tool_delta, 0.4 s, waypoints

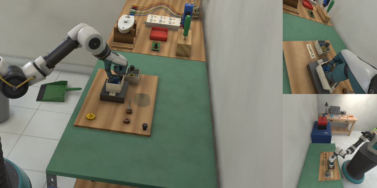R -40 714 1216, 5 100 3, 85 -5 52, 4, tips 15 33 125, 16 60 126, 6 44 65, -10 42 58, -21 40 53. Base. Camera 791, 5 54 84, 100 -9 0

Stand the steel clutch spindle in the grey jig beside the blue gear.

R498500498500500500502t500499500i500502500m500499505r500499503l500500502 B500500500
